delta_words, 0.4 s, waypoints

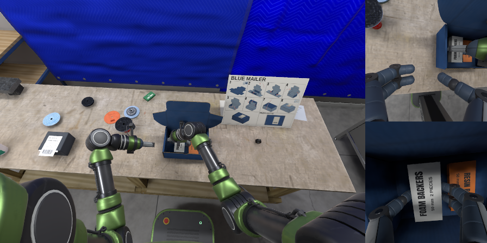R -16 856 406, 1 99 17, 100 0 -6, 51, tips 0 -34 145, 12 35 147, -12 34 147. L -184 738 339, 22 91 35, 97 -19 -13, 40, tips 0 29 130, 12 -28 131, -12 -28 131. Base. Head 3 57. Camera 1792, 0 84 54, 100 0 0

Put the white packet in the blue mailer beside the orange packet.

R down 10 tipaway 0 close 15t500511498i500491499m500490499 L right 0 close 1t500500500i500500500m500500500 B500500500
